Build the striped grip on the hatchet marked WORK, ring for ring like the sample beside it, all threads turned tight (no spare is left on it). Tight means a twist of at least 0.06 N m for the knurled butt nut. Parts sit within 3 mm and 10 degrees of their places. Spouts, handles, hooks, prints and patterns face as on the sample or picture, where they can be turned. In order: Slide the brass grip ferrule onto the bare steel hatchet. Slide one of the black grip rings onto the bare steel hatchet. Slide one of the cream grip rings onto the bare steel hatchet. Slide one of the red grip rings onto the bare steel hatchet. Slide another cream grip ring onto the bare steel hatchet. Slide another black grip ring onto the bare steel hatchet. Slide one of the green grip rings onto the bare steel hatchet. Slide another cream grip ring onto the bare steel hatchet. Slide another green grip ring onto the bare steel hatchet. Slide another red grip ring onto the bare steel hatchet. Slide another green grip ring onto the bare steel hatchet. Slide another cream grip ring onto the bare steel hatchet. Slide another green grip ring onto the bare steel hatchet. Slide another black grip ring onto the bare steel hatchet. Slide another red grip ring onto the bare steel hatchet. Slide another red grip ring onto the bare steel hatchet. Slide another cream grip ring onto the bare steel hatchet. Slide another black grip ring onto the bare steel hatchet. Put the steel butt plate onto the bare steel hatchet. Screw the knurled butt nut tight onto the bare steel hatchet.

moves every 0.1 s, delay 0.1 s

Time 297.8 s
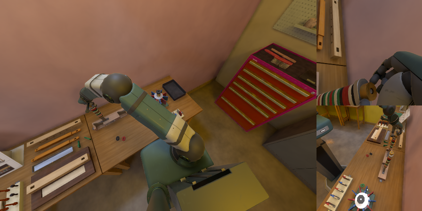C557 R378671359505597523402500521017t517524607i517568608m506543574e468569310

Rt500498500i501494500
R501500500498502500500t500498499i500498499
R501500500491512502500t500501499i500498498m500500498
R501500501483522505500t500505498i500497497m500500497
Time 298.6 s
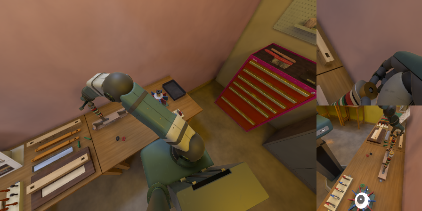C557 R378672359493599493422499562013t517527606i518565607m506544570e468569311

R502500501482532521500t500504498i501493498m500500497
R502500500486525520500m500500497
R501500500492514512500
R500501500497505504500t501504498m500500497
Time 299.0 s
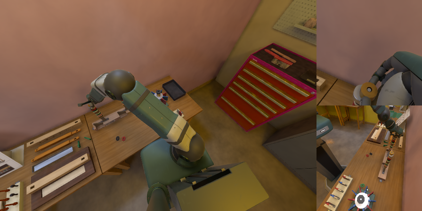C557 R377671358460589479454500589012t517527606i517565608m506544567e470567311

hold
R500500500500500500500
Rt500503498i501495498m500501499
Rt500501499i500498499m500501500
R500501499500499499500t500499500i500501500m500500501
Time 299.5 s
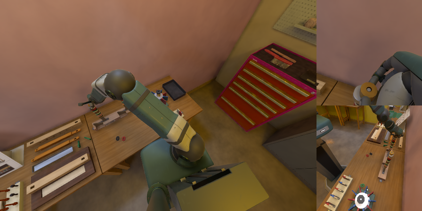C557 R377671358458588479455500589012t517527607i517565608m506544564e470567311

R499500499505492493500t499496500i499503500
R499500500510482485500t499494501i499505500
R498499500516472480500
R498499500519466479500t500499500i500503500m500499503
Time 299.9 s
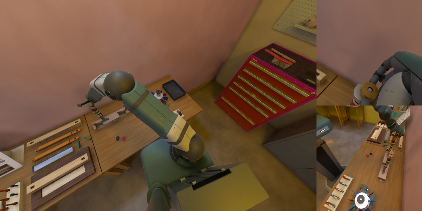C557 R378672358475595482440499580019t516523607i517569608m506544565e470567311

R499499499522463481500m500500506
R499499499523463485500m500500506
R499499499523466489500m500500505
R499499499520472493500t501505500i501495500m500500504
